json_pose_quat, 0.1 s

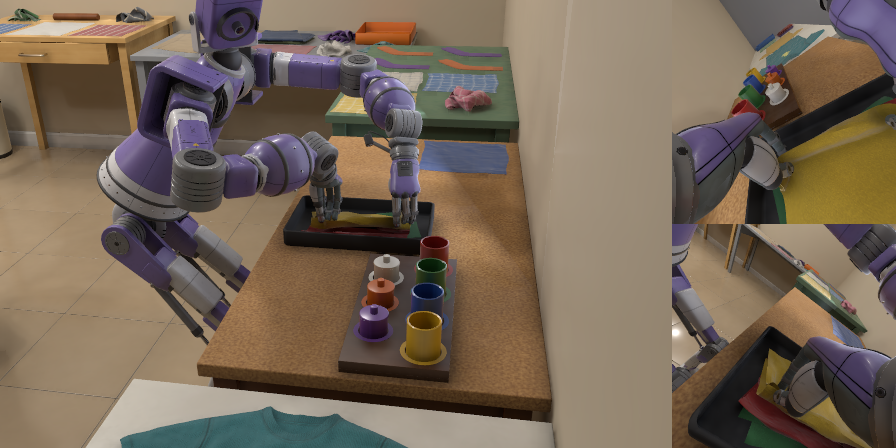R 357 -145 845, 0 0 -100, 2 100 0, 0, tips 17 37 122, 17 52 125, 3 43 124, -13 47 122. L 534 -146 844, 0 0 -100, -16 99 0, 0, tips 18 -43 121, 21 -56 124, 4 -42 123, -13 -47 122. Base. Camera 649 -1588 1541, -16 88 -44, 99 17 -2
{"right": {"position": [0.357, -0.145, 0.845], "rotation": [0.000, 0.009, 1.000, 0.000], "gripper": 0.000, "thumb": [0.017, 0.037, 0.122], "index": [0.017, 0.052, 0.125], "middle": [0.003, 0.043, 0.124], "ring": [-0.013, 0.047, 0.122]}, "left": {"position": [0.534, -0.146, 0.844], "rotation": [0.000, -0.080, 0.997, 0.001], "gripper": 0.000, "thumb": [0.018, -0.043, 0.121], "index": [0.021, -0.056, 0.124], "middle": [0.004, -0.042, 0.123], "ring": [-0.013, -0.047, 0.122]}, "base": [0.000, 0.000, 0.000]}

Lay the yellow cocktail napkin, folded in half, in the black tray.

{"right": {"position": [0.357, -0.148, 0.842], "rotation": [0.001, 0.009, 1.000, 0.000], "thumb": [0.019, 0.061, 0.112], "index": [0.020, 0.036, 0.118], "middle": [0.005, 0.038, 0.121]}, "left": {"position": [0.534, -0.149, 0.841], "rotation": [0.000, -0.081, 0.997, 0.000], "thumb": [0.019, -0.062, 0.112], "index": [0.020, -0.042, 0.119], "middle": [0.005, -0.037, 0.120]}}
